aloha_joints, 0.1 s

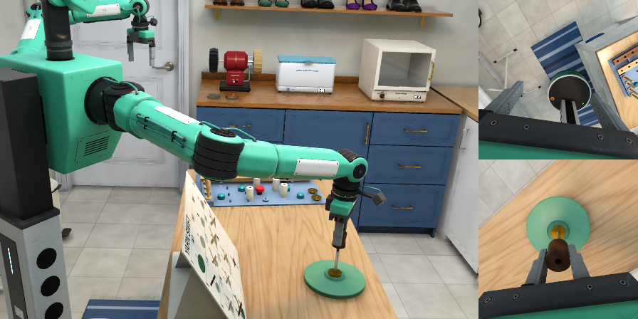R joints 96 105 -109 81 -89 78 -126, 299 -794 138, 0 0 -100, -98 -21 0, 33. L joints 121 44 -103 96 -68 97 -129, 568 251 431, 0 0 -100, 0 -100 0, 110. Torso joints 731. Base. Camera -814 -1265 818, 75 55 -37, 60 -80 4
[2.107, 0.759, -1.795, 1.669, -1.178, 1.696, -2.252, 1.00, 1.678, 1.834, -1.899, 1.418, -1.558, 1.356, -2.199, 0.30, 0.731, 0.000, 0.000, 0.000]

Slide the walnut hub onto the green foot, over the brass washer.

[2.107, 0.760, -1.795, 1.669, -1.178, 1.696, -2.252, 1.00, 1.674, 1.832, -1.910, 1.416, -1.555, 1.340, -2.199, 0.00, 0.731, 0.000, 0.000, 0.000]
